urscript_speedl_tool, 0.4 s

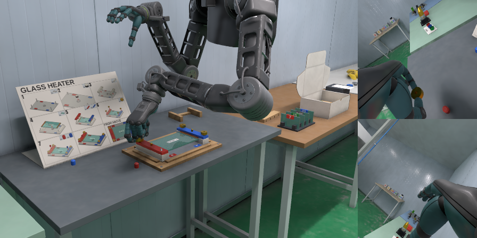R -189 97 1245, -32 70 -64, -30 -71 -63, 96, tips 15 -12 123, 21 106 124, 4 106 125, -13 107 122. L -137 439 1091, 0 100 -1, 55 1 84, 10, tips 17 -29 107, 18 -64 108, 7 -45 62, -10 -43 55. Base. Camera 546, 0 31 95, 100 0 0

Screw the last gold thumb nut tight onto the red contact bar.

speedl(in_tool([0.000, 0.000, 0.000, 0.00, 0.00, 0.00]), a=5) # right
rq_move(0) # right
set_thumb([0.000, 0.000, 0.000]) # right
set_index([0.000, 0.000, 0.000]) # right
set_middle([0.000, 0.000, 0.000]) # right
set_ring([0.000, 0.000, 0.000]) # right
speedl(in_tool([-0.061, 0.190, 0.073, 0.00, 0.01, -0.08]), a=5) # left
rq_move(255) # left
set_thumb([0.000, 0.000, 0.000]) # left
set_index([0.000, 0.000, 0.000]) # left
set_middle([0.000, 0.000, 0.000]) # left
set_ring([0.000, 0.000, 0.000]) # left
set_base([0.000, 0.000, 0.000])
